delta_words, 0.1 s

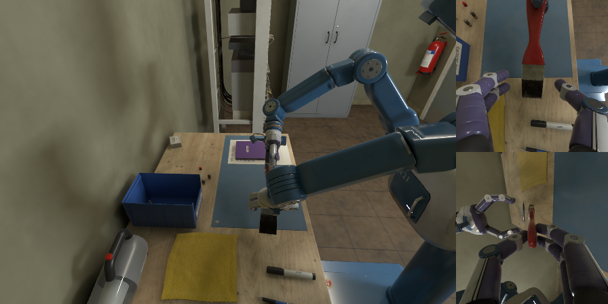R 130 517 604, -13 56 -82, 5 83 56, 6, tips 0 -12 144, 12 12 146, -12 11 146. L 109 536 471, 1 85 53, 99 6 -12, 74, tips 0 46 145, 12 -45 147, -12 -45 146. Camera 683, -2 58 81, 100 3 0

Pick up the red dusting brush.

R left 1 up 1 away 4 cw 1 close 6t500532479i500474486m500472485 L away 1 tipaway 0 close 1t500500500i500500500m500500500
